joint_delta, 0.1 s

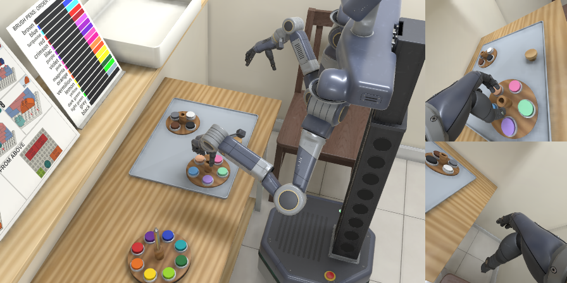R joints 6 13 33 119 16 -100 -33, 402 -342 118, 0 0 -100, 100 0 0, 96, tips 15 -12 123, 21 106 124, 4 106 125, -13 107 122, -28 104 102. L joints 71 44 -79 99 66 -73 -36, 456 211 74, 0 0 -100, -61 79 0, 46, tips 15 -16 124, 24 -77 125, 6 -77 126, -10 -41 66, -21 -39 60. Torso joints 556. Base. Camera 63 1384 1357, 22 -68 -70, -95 -31 0

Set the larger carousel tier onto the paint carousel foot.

L502499499500500501498500t500500500i500500500r500500499l501500499 B500500500
